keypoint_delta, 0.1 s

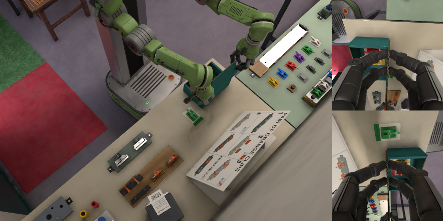R 167 1190 553, 16 98 14, -68 0 74, 0, tips 18 -8 144, 18 5 144, -18 6 144, -18 -7 145. L 335 1192 710, -15 98 -14, 69 0 -72, 0, tips 19 8 144, 18 -5 144, -18 -6 144, -18 7 144. Base. Camera 1364, 1 93 38, 100 -1 0

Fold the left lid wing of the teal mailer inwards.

R496500506501500494505500497t500515492i500477487m500477487r500524486 L494500506506500497503500493t500486492i500523487m500523486r500476486 B500500500
